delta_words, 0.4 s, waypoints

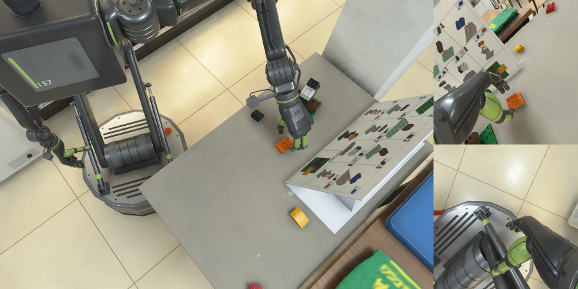R -597 1244 492, 75 63 21, -51 74 -44, 96, tips 15 -12 123, 21 106 124, 4 106 125, -13 107 122, -28 104 102. L 198 831 384, 0 100 -1, -57 1 82, 45, tips 14 -17 124, 24 -77 125, 7 -77 125, -10 -41 66, -21 -39 59. Base. Camera 1624, -1 92 40, 100 2 0

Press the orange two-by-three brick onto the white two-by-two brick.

R right 0t500500500i500500500r500500500 L right 6 down 19 away 2 ccw 1 close 1t500500500i500500500r500500500l499500499 B500500500
